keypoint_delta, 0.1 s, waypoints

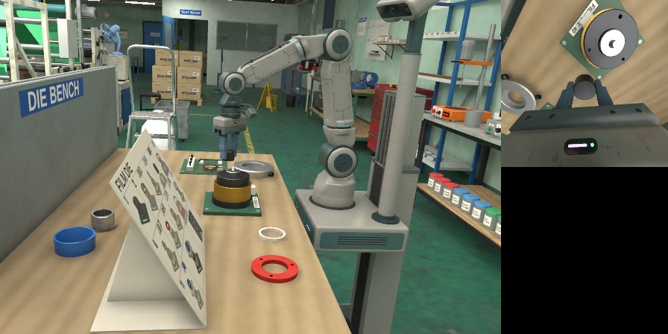R -51 331 1272, -1 100 0, -60 0 -80, 39. Base. Camera 471, 2 28 96, 100 -6 0

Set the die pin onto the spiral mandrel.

R514467442475500501526500499 B500500500
